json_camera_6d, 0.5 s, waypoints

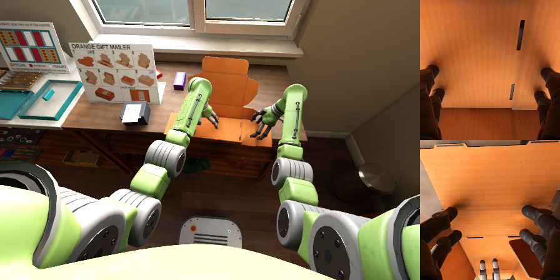R 231 -59 822, -36 43 83, -15 85 -51, 84, tips 18 -50 147, 18 50 147, -18 50 146, -18 -50 147. L -36 -93 857, 2 42 91, -99 -14 8, 126, tips 18 75 146, 18 -75 146, -18 -74 147, -18 74 147. Base. Head 4 59. Camera 702, 0 -52 -86
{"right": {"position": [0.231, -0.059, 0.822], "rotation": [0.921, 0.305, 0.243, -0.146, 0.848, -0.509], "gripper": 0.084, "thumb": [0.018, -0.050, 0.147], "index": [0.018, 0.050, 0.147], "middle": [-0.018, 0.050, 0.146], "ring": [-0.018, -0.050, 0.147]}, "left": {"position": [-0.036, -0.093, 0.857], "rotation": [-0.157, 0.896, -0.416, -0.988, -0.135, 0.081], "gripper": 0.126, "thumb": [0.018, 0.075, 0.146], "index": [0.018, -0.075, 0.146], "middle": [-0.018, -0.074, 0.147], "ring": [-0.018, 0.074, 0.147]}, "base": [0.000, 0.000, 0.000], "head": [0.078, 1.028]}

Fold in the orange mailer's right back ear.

{"right": {"position": [0.263, -0.105, 0.852], "rotation": [0.961, 0.247, 0.125, -0.152, 0.847, -0.509], "gripper": 0.084, "thumb": [0.018, -0.050, 0.147], "index": [0.018, 0.050, 0.146], "middle": [-0.018, 0.050, 0.146], "ring": [-0.018, -0.050, 0.147]}, "left": {"position": [-0.036, -0.085, 0.866], "rotation": [-0.164, 0.894, -0.417, -0.986, -0.141, 0.086], "gripper": 0.119, "thumb": [0.018, 0.063, 0.150], "index": [0.018, -0.060, 0.151], "middle": [-0.018, -0.074, 0.147], "ring": [-0.018, 0.074, 0.147]}, "base": [0.000, 0.000, 0.000], "head": [0.078, 1.026]}
